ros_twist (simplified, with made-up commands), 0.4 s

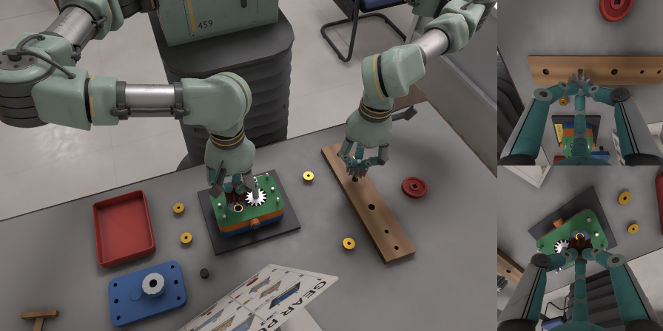R 449 -87 129, 0 1 -100, -87 -49 0, 8, tips 0 -13 146, 10 6 146, -10 6 145. L 458 197 97, 0 0 -100, 87 50 0, 8, tips 0 13 145, 10 -6 145, -10 -6 145. Base. Camera 864 -162 763, -57 15 -80, 31 95 -5

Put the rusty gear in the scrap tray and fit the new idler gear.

right_twist: {linear: {x: -0.037, y: -0.204, z: 0.051}, angular: {x: 0.00, y: 0.00, z: 0.00}}
right_gripper: {position: 0.000}
right_thumb: {thumb_x: 0.000, thumb_y: 0.000, thumb_z: 0.000}
right_index: {index_x: 0.000, index_y: 0.000, index_z: 0.000}
right_middle: {middle_x: 0.000, middle_y: 0.000, middle_z: 0.000}
left_twist: {linear: {x: -0.003, y: -0.199, z: 0.121}, angular: {x: -0.01, y: 0.00, z: 0.05}}
left_gripper: {position: 0.000}
left_thumb: {thumb_x: 0.000, thumb_y: 0.000, thumb_z: 0.000}
left_index: {index_x: 0.000, index_y: 0.000, index_z: 0.000}
left_middle: {middle_x: 0.000, middle_y: 0.000, middle_z: 0.000}
cmd_vel: {linear: {x: 0.000, y: 0.000}, angular: {z: 0.000}}
